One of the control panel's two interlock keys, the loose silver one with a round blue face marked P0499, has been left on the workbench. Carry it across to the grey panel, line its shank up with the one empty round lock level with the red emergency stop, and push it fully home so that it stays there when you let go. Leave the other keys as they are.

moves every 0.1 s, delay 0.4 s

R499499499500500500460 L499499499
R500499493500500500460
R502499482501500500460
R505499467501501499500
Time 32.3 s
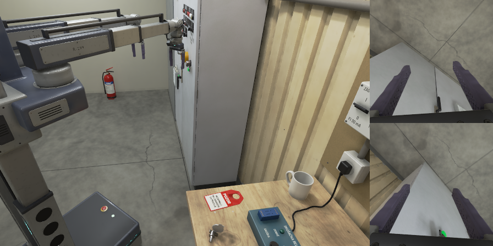C532 R488619602500600500419500559080e473556582 L419619652500600500419500559080e404556632

R507498453502502499460
R510498441501504499460
R511498434501506500468
R512499430501507499500
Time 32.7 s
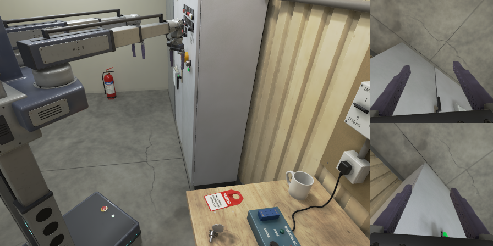C532 R488619598500600500419500559068e473556579 L419619652500600500419500559080e404556632

R511499429501508499500
R511499428501508499500
R511499429500509499500
R512499429500509499500
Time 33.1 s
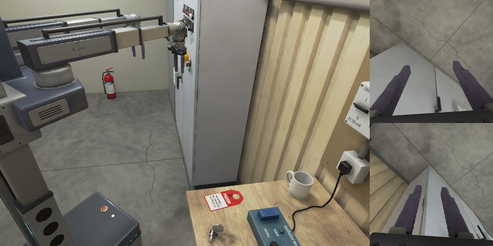C532 R493619576501600502423499564032e475556559 L419619652500600500419500559080e404556632

R512499429500510499500
R512499428500511500500
R511499428500512500500
R511499429500512499500
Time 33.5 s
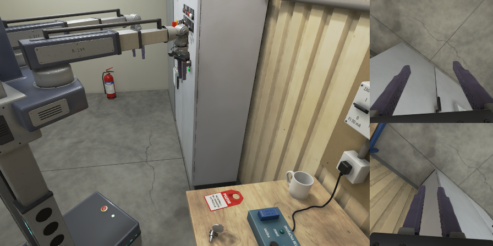C532 R497619548502600503430499572022e476556533 L419619652500600500419500559080e404556632

R512499428500512499500
R512499429500513499500
R512499428500513499500
R511499428499513499500
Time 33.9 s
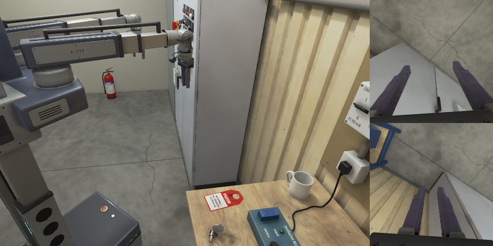C532 R503619517503600504444499583022e479556503 L419619652500600500419500559080e404556632

R511499429499513499500
R512499429499514499500
R512499429500514499500
R512499429500514499500
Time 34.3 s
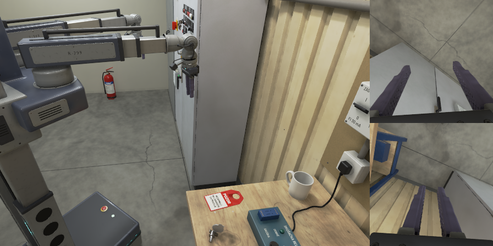C532 R508619493505600504457498590022e480556486 L419619652500600500419500559080e404556632

R512499429499513499500
R512499428499513499500
R511499428499513499500
R511499429499513499500
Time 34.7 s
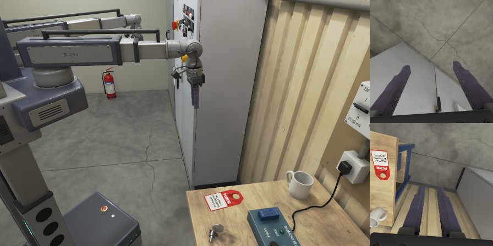C532 R513619466506600503474499596022e483556464 L419619652500600500419500559080e404556632

R511499429499513499500
R512499429499512499500
R512499429499511499500
R512499429499510499500
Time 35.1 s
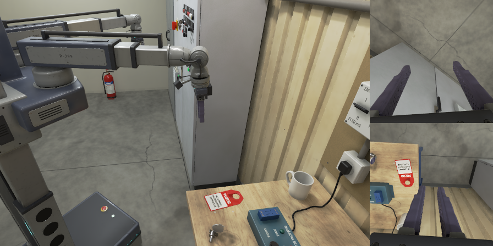C532 R518619438508600502491499600022e487556442 L419619652500600500419500559080e404556632

R511499429499510499500
R511499432499510499500
R510499438499508499500
R508498447499507499500
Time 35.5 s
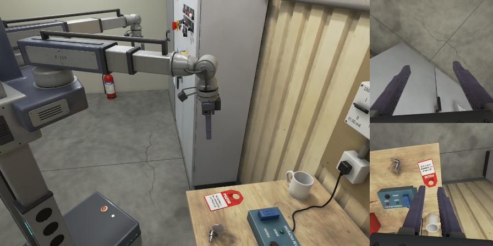C532 R523619411509600500507499600022e492556420 L419619652500600500419500559080e404556632

R506498456500505500500
R504498468500504500500
R503498478
R502498488
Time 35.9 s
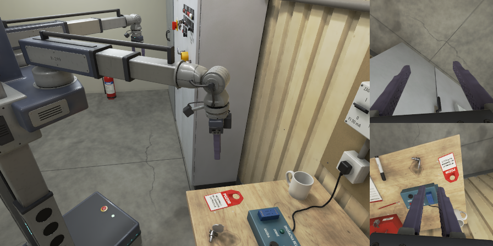C532 R527619385510599498519500598022e498556399 L419619652500600500419500559080e404556632

R500498495499501500500 L499499501
hold
hold
hold
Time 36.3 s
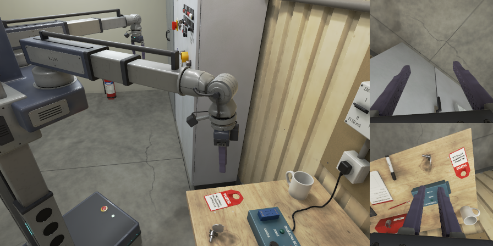C532 R530619373510599498523499597022e501556387 L419619652500600500419500559080e404556632

hold
hold
hold
R498498501
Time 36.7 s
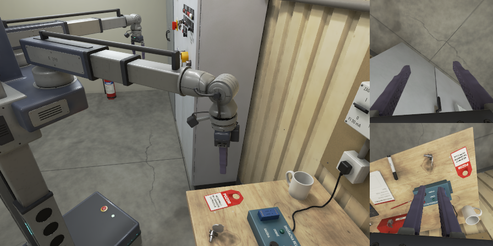C532 R530619372510599497524500597022e501556386 L419619652500600500419500559080e404556632

hold
hold
hold
R499499501
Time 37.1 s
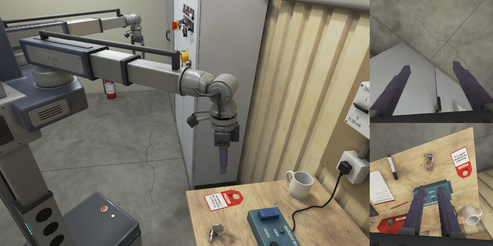C532 R530619372510599497524500597022e501556386 L419619652500600500419500559080e404556632

R499501501 L499502500
R499506501e500507500 L499507500e500507500
R499512500e500513500 L500513501e500513500
R500517500e500518500 L500518501e500518500
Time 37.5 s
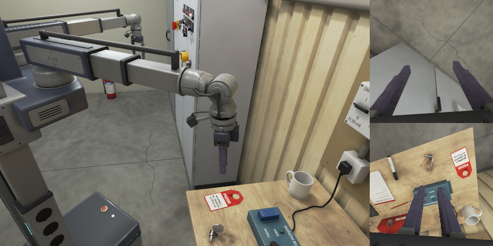C532 R529619372510599497524500597022e501556386 L419619652500600500419500559080e404556632

R500522500e500522499 L499522501e500522500
R499526501e500524500 L499527500e500524499
R499530501e500525500 L499531500e500525500
R499530501e500525500 L499531500e500525500
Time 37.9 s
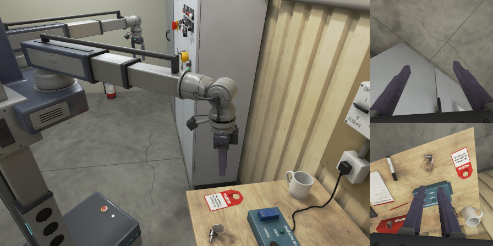C532 R529622372510599497524500597022e501558386 L419622652500600500419500559080e404558632

R499530500e500525499 L499531501e500525500
R499530500e499525500 L499531501e500525500
R499529500e499525500 L499530501e500525500
R499531501e500525500 L499532500e500525500
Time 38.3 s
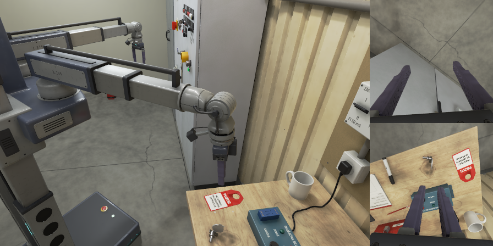C532 R529632372509600498524500597022e501568386 L419632652500600500419500559080e404568632

R499531501e500525500 L499532500e500525500
R499530501e500525500 L499531500e500525500
R499530500e500525500 L499531501e500525500
R499530500e500525500 L499531501e500525500
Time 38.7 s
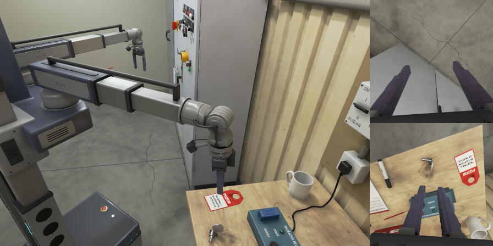C532 R529641372509600498524500597022e501578386 L419642652500600500419500559080e404578632

R499530500e500525500 L499531501e500525500
R500531501e500525500 L499532500e500525500
R500529501e500525500 L500530500e500525500
R499529501e499525500 L500530500e500525500
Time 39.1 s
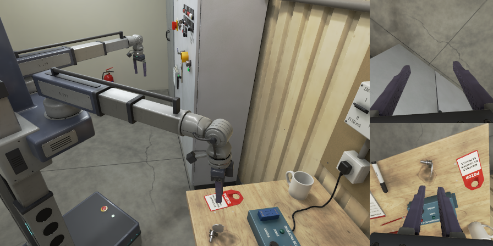C532 R529651372509600498524500597022e501588386 L419652652500600500419500559080e404588632

R499530500e499525500 L500531501e500525500
R499530500e500525499 L499531501e500525500
R499529500e500525500 L499530501e500525500
R499529500e499525500 L499530500e499525500
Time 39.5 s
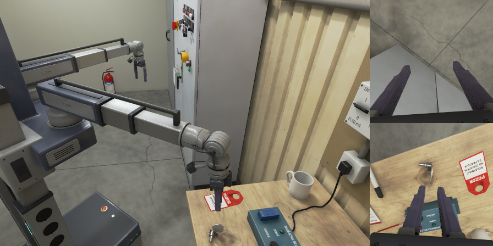C532 R529662372509600498524500597022e501598386 L419662652500600500419500559080e404598632

R499527500e499525500 L499528500e500525500
R499522501e498524500 L499523500e500524500
R499516501e498518501 L499517501e500518500
R499508501e499510500 L499509501e500510500
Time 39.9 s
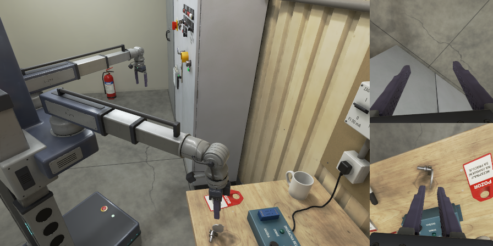C532 R529672372509600498524500597022e501608386 L419672652500600500419500559080e404608632

hold
L499500500
hold
R500499500
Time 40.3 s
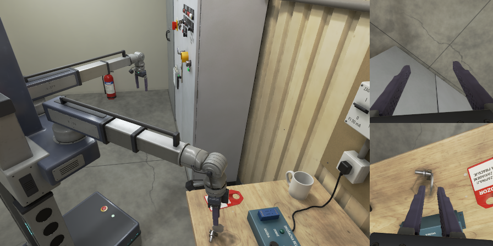C532 R529680372510599497524500597022e501617386 L419680652500600500419500559080e404617632

hold
hold
R501498500500501499500
R504498499500502499500
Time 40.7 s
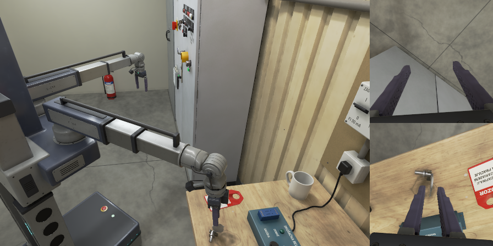C532 R529680372510599497524500597022e501617386 L419680652500600500419500559080e404617632

R506498499500503499500
R506498499500503499500
hold
R501498500
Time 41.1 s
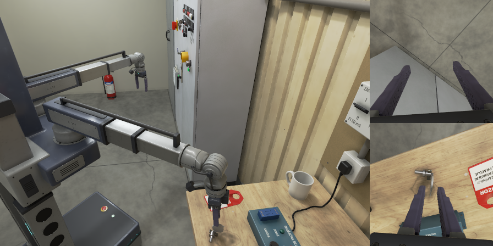C532 R530680372510599497525500597022e501618386 L419680652500600500419500559080e404618632

hold
hold
hold
R499500500 L499501501
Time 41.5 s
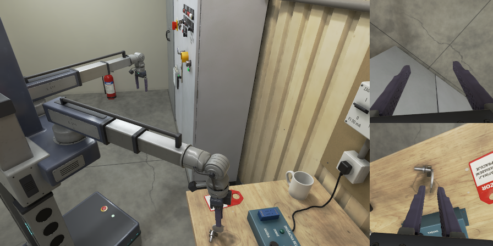C532 R532680372511599497528500596022e503618385 L419680652500600500419500559080e404618632

R499506500e500507500 L499506501e500507500
R499514500e500516500 L499515500e500516500
R500523501e501522501 L500523500e500522499
R500527501e501525500 L500528500e500525500
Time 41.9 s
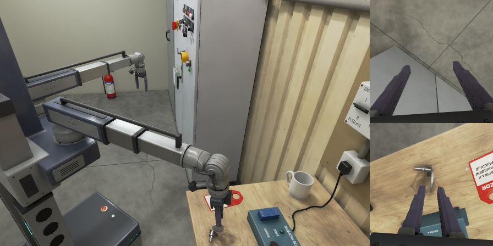C532 R532680372511599497528500596022e503618385 L419680652500600500419500559080e404618632

R499527501e501525500 L500528501e500525500
R499523500e499525501 L499524501e500525500
R499515500e499517500 L499516500e500517500
hold
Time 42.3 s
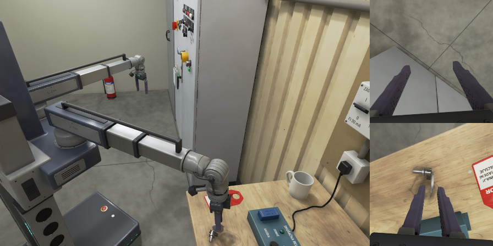C532 R532686372511599497528500596022e503622385 L419686652500600500419500559080e404622632

hold
hold
hold
hold
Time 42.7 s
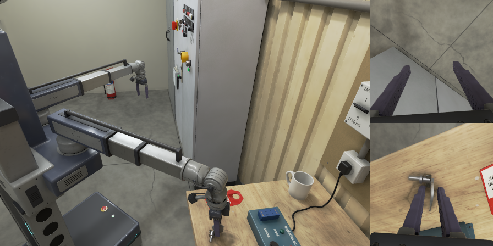C532 R532694372511599497528500596022e503632385 L419695652500600500419500559080e404632632

R499499500500500500478
hold
hold
hold
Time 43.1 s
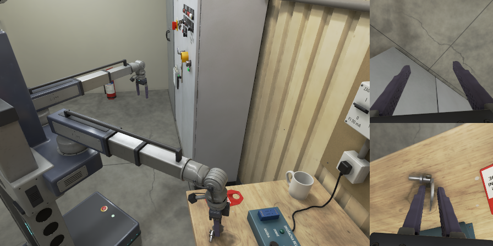C532 R532694372511599497528500596022e503632385 L419694652500600500419500559080e404632631

hold
hold
hold
hold
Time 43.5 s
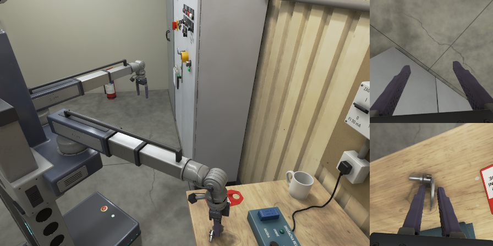C532 R532694372511599497528500596021e503632385 L419694652500600500419500559080e404632631

hold
hold
R500498501 L499498501
R500494501e500496501 L499495501e500496500
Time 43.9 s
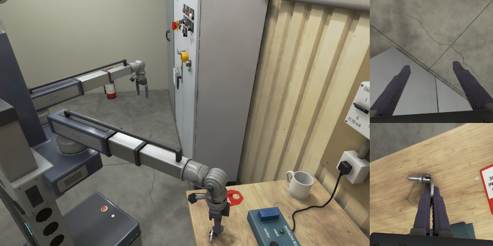C532 R532694372511599497528500596004e503632385 L419694652500600500419500559080e404632631

R499489501e500491501 L499490501e500491500
R499483500e500485501 L499484500e500485500
R499478500e500480501 L499479500e500480500
R499473500e499477501 L500474500e500477500
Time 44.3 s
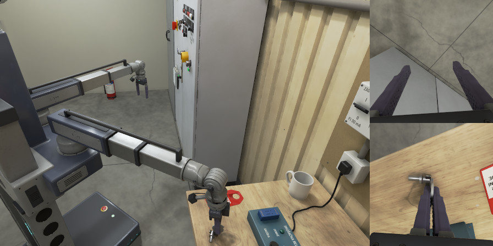C532 R532694372511599497528500596004e503632385 L419694652500600500419500559080e404632631

R499469501e498475501 L500470501e500475500
R499466501e498475501 L499467501e500475500
R499467500e499475501 L499468501e500475500
R499467500e499475501 L499468500e500475499
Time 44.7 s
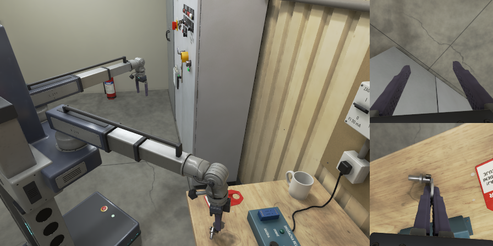C532 R532688372511599497528500596004e503627385 L419688652500600500419500559080e404627632

R499467500e500475500 L499468500e500475499
R499466501e500475501 L499467500e500475499
R499466501e500475501 L499467501e500475500
R500466500e500475501 L499467501e500475500
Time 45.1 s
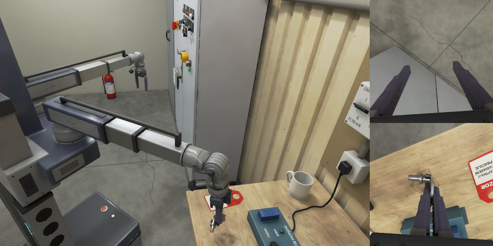C532 R532678372512599497528500596004e502617386 L419678652500600500419500559080e404617632

R500467500e500475500 L499468501e500475500
R499467500e500475500 L499468500e500475500
R499467501e500475501 L499468500e500475500
R499466501e499475501 L499467500e500475500
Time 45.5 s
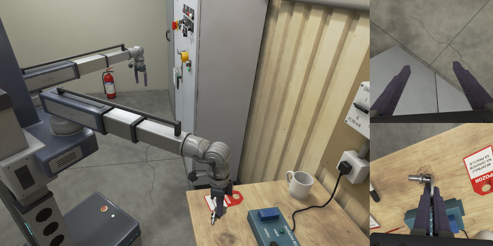C532 R532668372512599497528500596004e502607386 L419668652500600500419500559080e404607632

R499467501e500475501 L500468501e500475500
R499467500e500475500 L500468501e500475500
R499468500e500475500 L499468500e500475500
R499467500e500475500 L499468500e500475499
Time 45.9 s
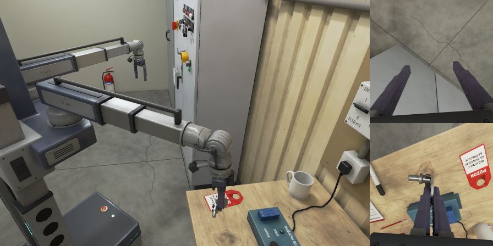C532 R532658372512599497528500596004e502597386 L419658652500600500419500559080e404597632

R499467500e500475501 L499468500e500475500
R499467501e500475501 L499468501e500475500
R499469501e500475501 L499470501e500475500
R499473501e502475500 L499474501e500475500
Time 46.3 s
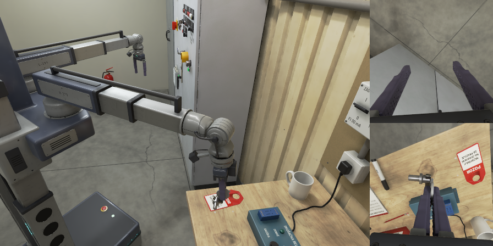C532 R532648372512599497528500596004e502587386 L419648652500600500419500559080e404587632

R499479500e502481500 L499480500e500481500
R499487500e501489500 L499488500e500489500
hold
hold
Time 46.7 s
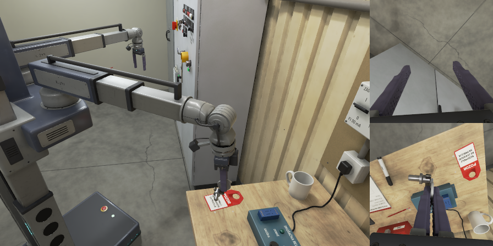C532 R532638372512599497528500596004e502577386 L419638652500600500419500559080e404577632

hold
R497498511500497498500
R495497523501494496500
R492497539501490495500
